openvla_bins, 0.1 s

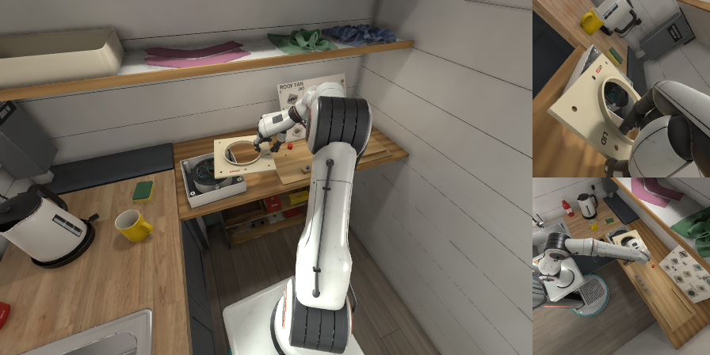R 0 -125 923, -19 49 85, -98 1 -22, 22, tips 21 38 176, 22 98 178, 9 64 89, -15 61 80, -31 59 72. Camera 725, 0 -68 -73

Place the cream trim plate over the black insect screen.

106 132 126 128 121 121 13 128 128 128 128 128 128 128 128 128 128 128 128 128 128 128
